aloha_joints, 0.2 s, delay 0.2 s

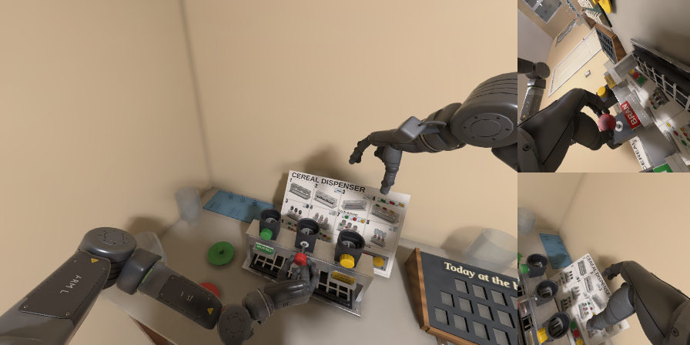R joints 92 53 -59 110 -106 82 -146, 491 -195 439, 17 5 -99, 92 36 17, 89, tips 15 -6 125, 24 98 126, 6 99 126, -10 40 66, -22 39 59. L joints 67 29 -116 117 -56 -53 26, 409 -61 185, 97 -24 1, 24 97 0, 26, tips 15 -25 124, 24 -66 125, 6 -67 125, -10 -43 56, -22 -42 51. Torso joints 345. Base. Head 8 32. Camera 86 11 678, 84 11 -54, 13 -99 0
[1.167, 0.500, -2.033, 2.043, -0.974, -0.931, 0.462, 0.27, 0.015, -0.025, 0.124, 0.024, -0.066, 0.125, 0.006, -0.067, 0.125, -0.010, -0.043, 0.056, -0.022, -0.042, 0.051, 1.602, 0.920, -1.024, 1.925, -1.847, 1.430, -2.552, 0.93, 0.015, -0.006, 0.125, 0.024, 0.098, 0.126, 0.006, 0.099, 0.126, -0.010, 0.040, 0.066, -0.022, 0.039, 0.059, 0.345, 0.000, 0.000, 0.000, 0.132, 0.555]

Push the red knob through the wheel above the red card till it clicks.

[1.152, 0.509, -2.039, 2.070, -0.981, -0.949, 0.440, 0.11, 0.018, -0.055, 0.114, 0.022, -0.053, 0.121, 0.006, -0.051, 0.119, -0.010, -0.043, 0.056, -0.022, -0.042, 0.051, 1.602, 0.920, -1.024, 1.925, -1.847, 1.430, -2.552, 0.93, 0.015, -0.006, 0.125, 0.024, 0.099, 0.126, 0.006, 0.100, 0.126, -0.010, 0.041, 0.066, -0.021, 0.039, 0.059, 0.345, 0.000, 0.000, 0.000, 0.132, 0.555]
